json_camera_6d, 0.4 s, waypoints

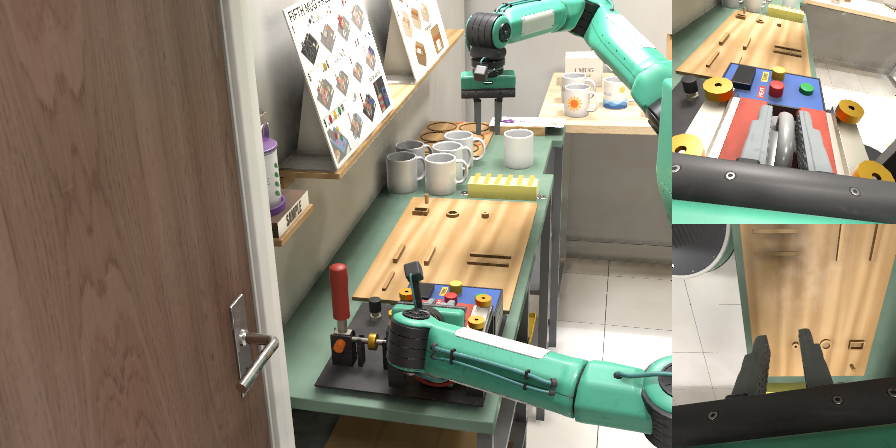R 325 -204 1852, 7 91 40, -99 1 15, 28. L 176 139 1451, 31 -15 94, 95 6 -30, 22. Base. Camera 849, -7 -92 -39
{"right": {"position": [0.325, -0.204, 1.852], "rotation": [-0.135, 0.405, -0.904, -0.988, 0.007, 0.151], "gripper": 0.028}, "left": {"position": [0.176, 0.139, 1.451], "rotation": [0.006, -0.987, -0.160, 0.951, 0.055, -0.304], "gripper": 0.022}, "base": [0.000, 0.000, 0.000]}

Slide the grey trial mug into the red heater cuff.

{"right": {"position": [0.325, -0.204, 1.851], "rotation": [-0.135, 0.405, -0.904, -0.988, 0.008, 0.151], "gripper": 0.028}, "left": {"position": [0.174, 0.136, 1.446], "rotation": [0.007, -0.987, -0.163, 0.951, 0.057, -0.305], "gripper": 0.022}, "base": [0.000, 0.000, 0.000]}
